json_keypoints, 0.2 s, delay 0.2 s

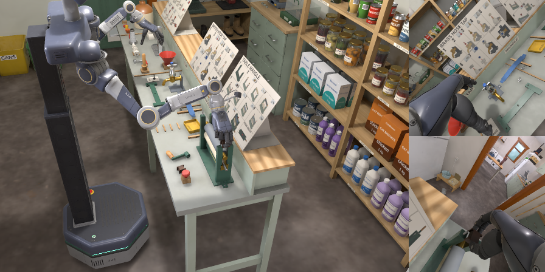R 578 -473 240, 2 -1 -100, 3 -100 1, 24, tips 15 28 124, 23 68 125, 6 67 125, -10 42 56, -22 42 51. L 431 437 319, 0 0 -100, -97 26 0, 96, tips 15 12 123, 21 -106 124, 4 -106 125, -13 -107 122, -28 -104 102. Base. Camera 102 -1661 1243, 24 76 -61, 96 -29 2
{"right": {"points": [575.5, -471.7, 359.5, 577.7, -451.3, 239.2, 578.9, -495.4, 239.8], "thumb": [14.6, 28.1, 124.1], "index": [23.5, 67.5, 125.0], "middle": [5.8, 67.0, 125.2], "ring": [-10.5, 42.2, 56.1], "little": [-21.9, 41.5, 50.7]}, "left": {"points": [430.6, 437.2, 439.2, 375.0, 452.2, 319.1, 487.0, 421.9, 319.4], "thumb": [15.1, 12.0, 123.1], "index": [21.1, -105.7, 124.2], "middle": [4.0, -106.2, 125.3], "ring": [-12.5, -106.9, 121.5], "little": [-28.1, -104.4, 102.2]}, "base": [0.0, 0.0, 0.000]}

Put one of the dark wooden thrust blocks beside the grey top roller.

{"right": {"points": [575.6, -471.1, 351.0, 578.0, -458.0, 230.8, 578.8, -487.2, 231.2], "thumb": [15.4, 42.1, 120.1], "index": [22.7, 60.2, 123.2], "middle": [5.7, 60.2, 122.6], "ring": [-10.2, 42.1, 56.3], "little": [-21.4, 41.1, 51.5]}, "left": {"points": [430.9, 436.9, 439.1, 375.3, 452.1, 319.0, 487.2, 421.8, 319.3]}, "base": [0.0, 0.1, 0.000]}
